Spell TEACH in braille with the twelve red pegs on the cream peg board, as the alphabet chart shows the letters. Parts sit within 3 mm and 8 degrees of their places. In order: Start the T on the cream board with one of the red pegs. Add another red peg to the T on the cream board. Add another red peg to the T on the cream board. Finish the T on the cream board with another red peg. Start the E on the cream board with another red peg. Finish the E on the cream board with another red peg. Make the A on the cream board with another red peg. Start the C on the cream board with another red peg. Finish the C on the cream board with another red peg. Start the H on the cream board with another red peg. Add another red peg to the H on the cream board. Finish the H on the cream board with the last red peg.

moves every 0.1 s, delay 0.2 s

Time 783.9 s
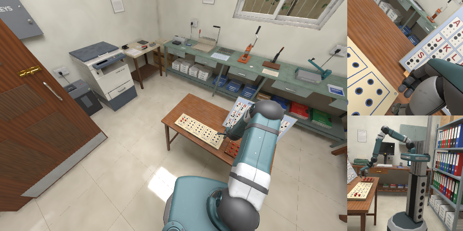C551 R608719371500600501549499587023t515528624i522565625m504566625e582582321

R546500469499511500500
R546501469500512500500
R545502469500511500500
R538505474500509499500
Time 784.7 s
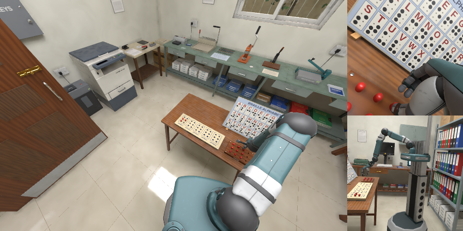C551 R641721349500600500572500569023t515528624i522565625m504566625e602584307

hold
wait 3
R500501500
hold
R500500499
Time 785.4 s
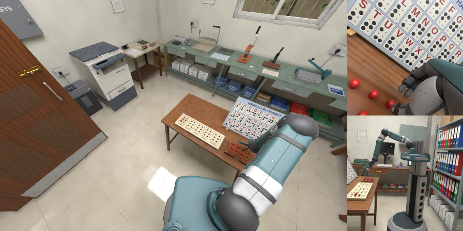C551 R643721348500600500573500568023t515528624i522565625m504566625e604585306

R500499499500500500500
hold
hold
R499509501
R500517501
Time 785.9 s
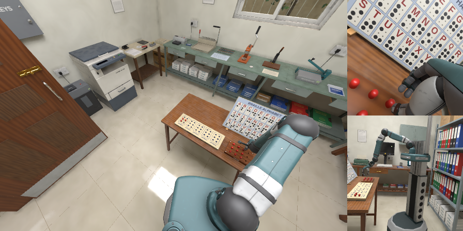C551 R643722347500600500573500568023t515528624i522565625m504566625e604585306

R500519500
R500516500t500505500i500495500m500495500
R500512500
R500507500i500495500m500495500
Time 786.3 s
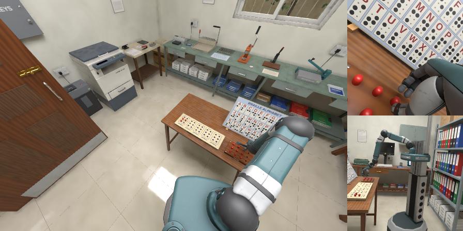C551 R643727348500600500573500568023t515528624i522565625m504566625e605590307

Rt500503500i500494500m500494500
R500501500t500503500i500495500m500495500
Rt500503501i499499500m500494500
Rt500501500i499497499m500499499
